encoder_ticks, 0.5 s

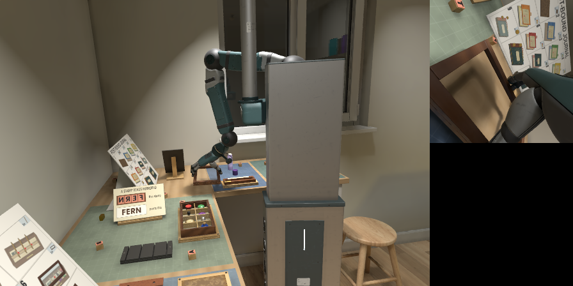R joints -67 72 123 -59 -38, 236 383 70, 43 6 -90, -11 99 2, 96, tips 14 -25 117, 21 115 118, 4 114 121. Torso joints 881. Base. Camera -1005 225 503, 97 8 -21, 7 -100 -5
1288,2864,3445,1372,1612,96,14,-25,117,21,115,118,4,114,121,881,0,0,2048

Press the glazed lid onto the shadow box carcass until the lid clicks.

1286,2863,3446,1371,1613,96,13,-15,120,21,100,123,5,100,124,881,-95,-1,2065
